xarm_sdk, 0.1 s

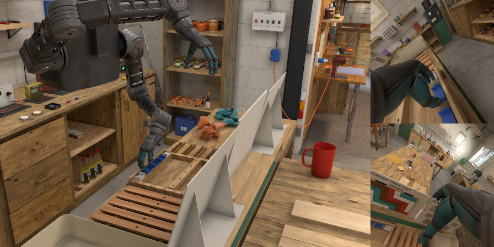R 592 9 590, 0 0 -100, 100 0 0, 96, tips 15 -12 123, 21 106 124, 4 106 125, -13 107 122. L 261 94 86, 3 -9 -100, -18 98 -9, 50, tips 16 -14 125, 24 -79 125, 6 -78 125, -10 -41 59. Base. Camera 1283 -1053 866, -54 76 -35, 81 58 2
right.set_servo_cartesian([592.0, 9.5, 590.3, 180.0, 0.0, 90.0])
right.set_gripper_position(850)
right.move_thumb(14.9, -12.0, 123.1)
right.move_index(21.1, 105.6, 124.2)
right.move_middle(3.9, 106.3, 125.3)
right.move_ring(-12.5, 106.7, 121.6)
left.set_servo_cartesian([260.6, 93.5, 86.3, -174.7, 0.5, -169.3])
left.set_gripper_position(439)
left.move_thumb(15.6, -13.9, 124.5)
left.move_index(23.7, -78.7, 125.4)
left.move_middle(6.3, -78.3, 125.1)
left.move_ring(-9.8, -41.1, 59.0)
base.move(0.0, 0.0, 0.0)

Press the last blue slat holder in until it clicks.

right.set_servo_cartesian([592.1, 9.3, 590.3, 180.0, 0.0, 90.0])
left.set_servo_cartesian([265.9, 72.1, 87.3, -174.6, 0.4, -169.3])
left.set_gripper_position(440)
left.move_thumb(14.6, -14.9, 124.5)
left.move_index(23.6, -79.2, 125.4)
left.move_middle(6.3, -79.1, 125.1)
left.move_ring(-9.8, -40.1, 65.0)
base.move(0.0, -0.1, 0.0)
